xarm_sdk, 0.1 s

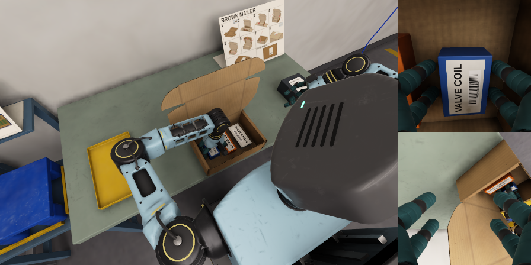R 325 -342 990, 29 54 -79, -70 69 21, 64, tips 19 -40 131, 19 40 131, -19 40 131, -19 -41 131. L 352 3 822, -1 9 -100, 0 100 9, 60, tips 18 37 130, 19 -40 131, -19 -40 131, -19 37 131. Base. Camera 67 186 1561, 46 -21 -87, -46 -89 -3
right.set_servo_cartesian([324.9, -342.0, 990.1, 164.8, 35.2, -143.5])
right.set_gripper_position(490)
right.move_thumb(18.7, -40.2, 131.3)
right.move_index(18.6, 40.4, 130.9)
right.move_middle(-18.6, 40.2, 131.0)
right.move_ring(-18.6, -40.7, 130.9)
left.set_servo_cartesian([352.0, 2.7, 822.4, 174.8, -0.4, 179.8])
left.set_gripper_position(458)
left.move_thumb(18.5, 36.5, 130.5)
left.move_index(18.6, -39.9, 130.7)
left.move_middle(-18.6, -39.9, 130.7)
left.move_ring(-18.6, 36.9, 130.9)
base.move(0.0, 0.0, 0.0)

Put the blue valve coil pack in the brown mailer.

right.set_servo_cartesian([324.9, -341.9, 990.1, 164.9, 35.2, -143.5])
right.set_gripper_position(489)
right.move_thumb(19.1, -39.8, 131.3)
right.move_index(18.6, 40.6, 130.9)
right.move_middle(-18.6, 40.4, 131.0)
right.move_ring(-18.6, -41.0, 130.6)
left.set_servo_cartesian([352.2, 3.2, 825.0, 174.8, -0.4, 179.8])
left.set_gripper_position(488)
left.move_thumb(18.5, 37.6, 130.4)
left.move_index(18.6, -42.1, 130.7)
left.move_middle(-18.6, -41.9, 130.7)
left.move_ring(-18.6, 37.1, 130.8)
base.move(-0.1, -0.1, 0.0)
